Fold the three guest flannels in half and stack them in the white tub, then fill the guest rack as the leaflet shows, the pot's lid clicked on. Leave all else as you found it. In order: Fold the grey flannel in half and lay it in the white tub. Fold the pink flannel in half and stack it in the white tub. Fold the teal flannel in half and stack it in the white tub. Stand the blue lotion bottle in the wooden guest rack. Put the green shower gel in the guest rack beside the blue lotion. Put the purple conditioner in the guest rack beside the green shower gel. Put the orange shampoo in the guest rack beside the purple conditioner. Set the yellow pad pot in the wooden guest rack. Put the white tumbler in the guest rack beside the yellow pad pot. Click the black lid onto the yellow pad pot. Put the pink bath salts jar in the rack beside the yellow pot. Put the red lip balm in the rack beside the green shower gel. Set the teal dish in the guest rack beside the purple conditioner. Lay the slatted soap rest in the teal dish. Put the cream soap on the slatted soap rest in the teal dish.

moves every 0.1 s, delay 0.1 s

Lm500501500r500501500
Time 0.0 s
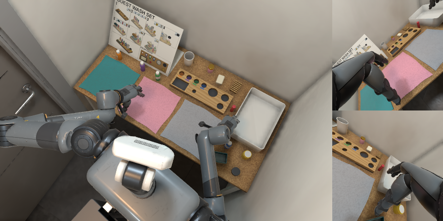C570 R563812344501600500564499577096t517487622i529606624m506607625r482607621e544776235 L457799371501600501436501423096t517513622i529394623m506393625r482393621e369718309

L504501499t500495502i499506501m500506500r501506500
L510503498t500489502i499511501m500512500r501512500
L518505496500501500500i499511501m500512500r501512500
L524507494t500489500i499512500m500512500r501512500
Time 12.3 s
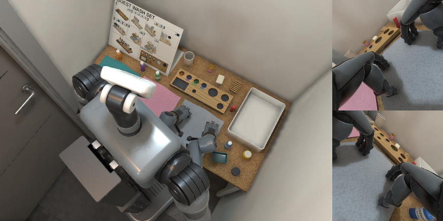C570 R549849348500600501536499593065t517506623i527587625m506587624r484588621e528771242 L517850367501600501434501425064t517494624i527413625m506413625r484412621e415775351

Lm500498500
Rt500501501i500500501
Lm500498501
hold
Ri500501500 Lt500500501m500497501
Rt500503500i500500499m500499500r500496500
Rt501510500i500496500m500496500r500495500
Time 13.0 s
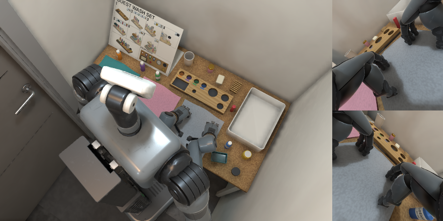C570 R549849348500600501536499593064t517506624i527587625m506587625r484587621e528771242 L517850367501600501434501425064t517494623i527413625m506413625r484412621e415775351

Rt501520498i499491499m500494499 Lt500496500i500502500m500502500r500503500
Rt502532495i499483499m500490499 Li500505500m500505500r500505500
R500503500t502534493i499481498m500486498r500496500 Lt500496500
Rt503531491i498480497m500483498r501491500 L500502500t500495500m500505500r500505500
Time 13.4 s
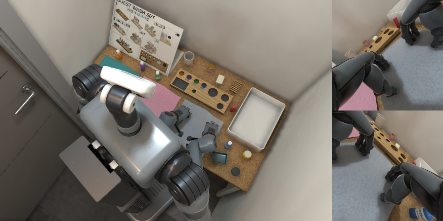C570 R549849348500600501536499593038t517525622i526577624m506582624r484583621e528771242 L517850367501600501434501425063t517493624i527414625m506414625r484415621e415775351

Rt502520493i498481496m500483498r501487500 L499503500i500505500m500505500r500505500
R500503497t501513495i499483496m500486498r501487500 Lt500495500i500505500m500505500r500505500
Rt501510496i499486496m500488498r501489500 L499503499t500495500m500505500r500505500
Rt501512495i499485496m500489498r501492500 Lt500495500i500505500m500505500r500505500
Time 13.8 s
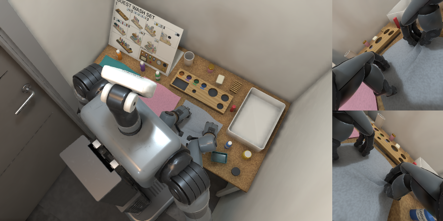C570 R549850349500600501536499593005t519545617i525565623m506567623r485569621e528771242 L517850367501600501434501425058t517492624i527417625m506416625r485421621e415775351

R501504497t501513494i499484495m500489497r501493500 Lt500495500i500505500m500505500r500505500
Rt501514494i499484495m500489497 Lt500495500m500505500r500505500
Rt501515493i499483494m500488496r500495499 Lt500495500i500505500m500502500r500505500
Rt501516493 L498504498t500495500i500505500m500501500r500505500
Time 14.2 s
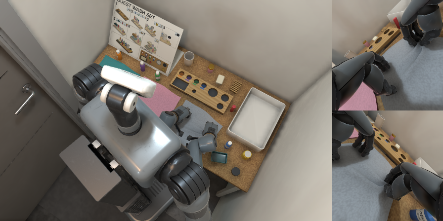C570 R549849349500600501536499593003t519544618i525564624m506565624r486562622e528771242 L517850367501600501434501425054t516489624i527420625m506417625r485428621e415775351

Ri499482494m500488496 Lt500495500i500505500r500505500
Rr500498500 Lt500495500i500505500m500501500r500505500
Rt501517492m500487496r500497500 Lt500494500i499506500m500501500r500505500
Ri498481494 Lr500505500
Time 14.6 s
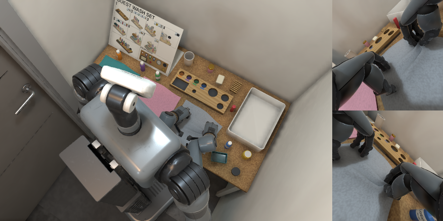C570 R549849349500600501536499593003t519544619i525563624m506564625r486560621e528771242 L517850367501600501434501425052t516488624i526422625m506416625r486434621e415775351

Rt502518491i498481493m500487495 Li500503500m500501500r500505500
Rt502519491m500486495r500498500 Lt501494500i500501500r500505500
R500504496i498481492r500497500 L499503499i500501499r500505500
Lr500505500
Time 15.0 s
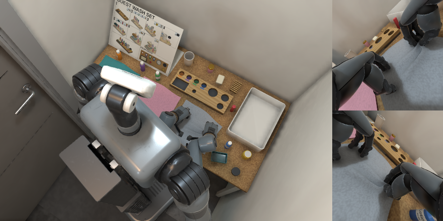C570 R549849349500600502536499593003t519544619i525563625m506564625r486558621e528771242 L517850367501600501434501425051t516486624i526422625m506416625r486439621e415775351

R500505496 Lt501494500m500501500r500505500
Ri498480492 L499503500t500498500i500501500r500503500
Rt502520490 Lt501485498i499507499m500504499r498482500
Lt502472494i499515498m500509499
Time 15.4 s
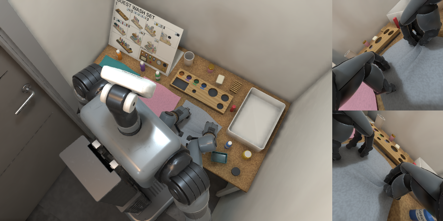C570 R549849349500600501536499593003t519544619i525563625m506564625r487557622e527771242 L517850367501600500434501425050t516486624i526421625m506416625r487444621e415775351

R500504496 Lt504462489i498521496m500512498
L499503500t503469489i498519496m500513498r500498499
R500505496 L498503499t502482493i499515496m500513498r500505500
L498503499i499513496m500510498r501508500
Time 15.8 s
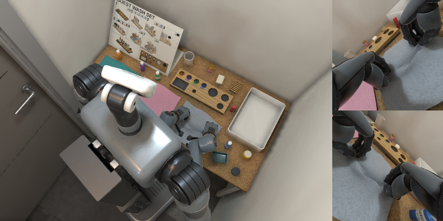C570 R549849349500600501536499593003t519544619i525563625m506564625r487557622e527771242 L518850367501600500434501425004t519452616i525436623m506427623r485427621e415775351

R500504496 Lt501491497i499515496m500508499r501507500
L498504499t501490496i499516495m500506499r501506500
Rm500486494 Lt502489495i499516495m500507499r500504500
Lt502487494i499517494r500504500
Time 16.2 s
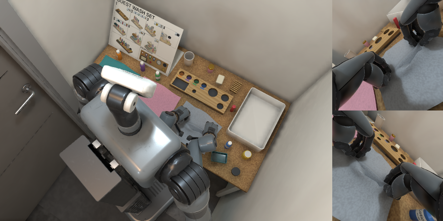C570 R549849349500600501536499593003t519544619i525563625m506564625r487557622e527771242 L518850367501600501434501425000t519451617i525438623m506434623r486436621e415775351

Lm500507499
Lt502486493i499518494m500508498r500503500
L497504498
Lt502485493m500508498r500502500
L497504498i498519493m500509498r500502500
Lm500509497r500502500
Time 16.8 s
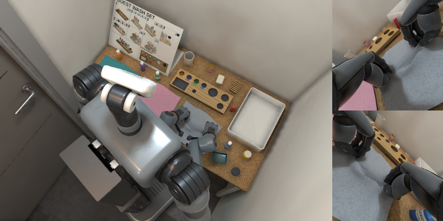C570 R549849349500600501536499593003t519544619i525563625m506564625r487557622e527771242 L518849367501600501434502425000t518449617i525440624m506435624r486441621e415775351

Lt502485492i498519492r500502500
R500505496 Li498520492m500510496r500502500
hold
R500504496 L496504498
L498502499t504487494m500505499r500502500
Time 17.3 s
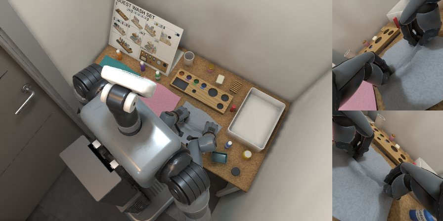C570 R549849349500600501536499593003t519544619i525563625m506564625r487557622e527771242 L517850367501600500434501425000t516446616i524445623m506441622r487443621e415775351

hold
Lt504487493
L499503500t505486492i499517493m500506498r500502500
L499504500
hold
L498503499m500506498
Li499517493
R500505496 L499504499
Lt505485492
Lm500507497r500501500
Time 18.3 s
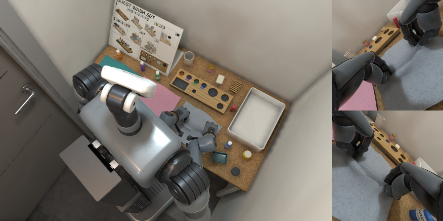C570 R549849349500600501536499593003t519544619i525563625m506564625r487557622e527771242 L517850367501600500434501425000t516446617i524445624m506442623r487446621e415775351

R501504496 L499503499i499517492
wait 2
R500501496 L498500499
R500497496 L498496499t505484491
R501491497 L499490500
R500486499m500487495 L500484501
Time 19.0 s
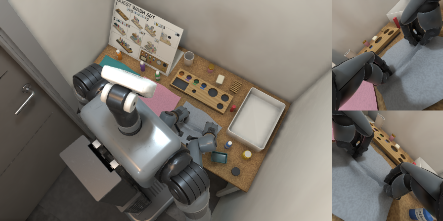C570 R549848348500600500536500593002t519544619i525563625m506562625r487557622e528771241 L517849367500600500434500425000t515446617i524445624m506442623r487447621e414774351

R499482501 L499481501
R500484501r500498499 L499484501t502510506i500503501m500502502r501506500
Rt502521490m500487494
L500498500i500505500m500503501
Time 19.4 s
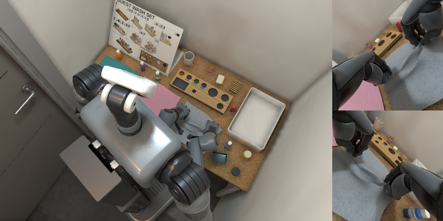C570 R549842348500600500536500593002t519544619i525563625m506562625r487557621e529770239 L517842367500600500434500425000t516448619i524444626m506442624r487449622e413774351

Ri498479492 Lt501508503m500506499r500498499
R500500500 L500500500t501504501i499506498m500502499
L500501501t501506502i500503499m500499500r499494500
Rt502522489m500486494r500498500 L502501502t500519503i501487501m500491500r499484503
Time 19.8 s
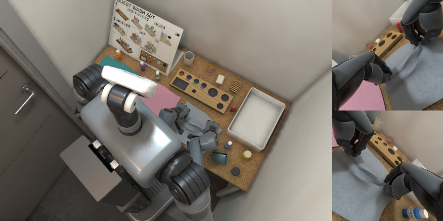C570 R549842348500600500536500593002t519543620i525563625m506562625r487556621e529770240 L517842367500600500434500425000t516453622i524445626m506445625r487450621e412774351

L503500503t499535502i502474501m500472501r497468502
L503500503t501537500i503469500m500469500r497467500
Rr500498499 L503500502t501527499r498477498
L503500502i501487498m500489499
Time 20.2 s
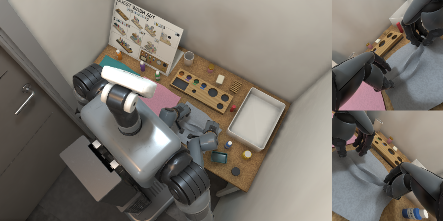C570 R549842348500600500536500593002t519543620i525563625m506561626r487556622e529770239 L518842368500600500434500425044t515483625i526423627m506421626r485421623e413774351

L502501502m500496499r500496499
hold
hold
Lr500499500
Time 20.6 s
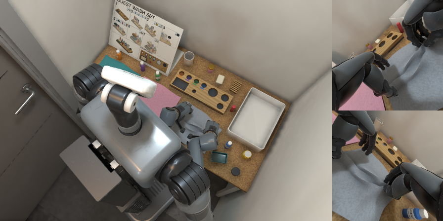C570 R549842348500600500536500593002t519543620i525562625m506561626r487555621e529770239 L519842369500600500434500425070t517497624i527410625m506410625r484410621e414774351

hold
hold
Ri498479492
hold
Rt502523489
Ri498478491m500486494r500498500
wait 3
Rt502524488r500498499
hold
Rm500485493
Rr500498499
L500502500
L500507500
L500512500
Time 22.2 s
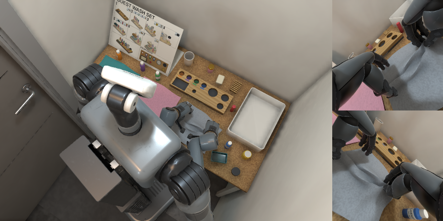C570 R549842348500600500536500593002t519543620i525562625m506561626r487554622e529770240 L519843369500600500434500425070t517497624i527410625m506410625r484410621e414774351

L500513500
L501513500
L500513500
L500511500
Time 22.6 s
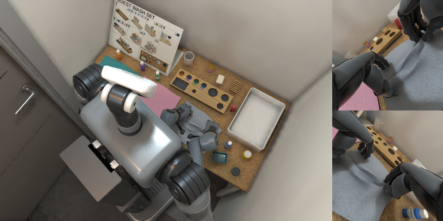C570 R549842348500600500536500593002t519543620i525562625m506561626r487554622e529770240 L519849369500600500434500425070t517497624i527410625m506410625r484410621e416775351

L500507500
L499506500
L499505500t501499500
L499504500t501498500i500499500m500499501
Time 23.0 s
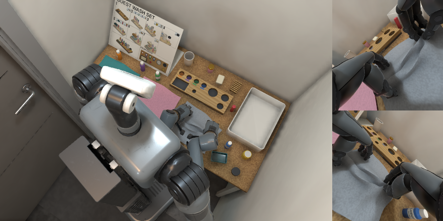C570 R549841348500600500536500593002t519543620i525562625m506561626r487554622e529769240 L519850369501600501434501425070t516498624i527411625m506411624r484410621e417775351

L499503500
Lm500498501
Li500498500
Lt501498500
hold
Lt501498500i500499499m500498500
hold
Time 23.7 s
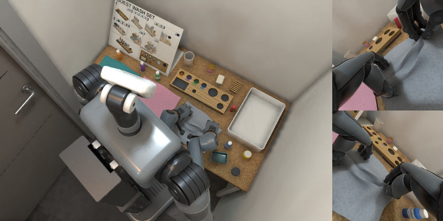C570 R549842348500600500536500593002t519543620i525562625m506561626r487554622e529770240 L519850369501600501434501425070t517497623i527410625m506410624r484410621e416775351

Lt501497500
Lt501493500i500505500m500505500r500505500
Lt500493500i499507500
hold
Lt500493500i499507500m500505500r500505500
Li499506500m500505500r500505500
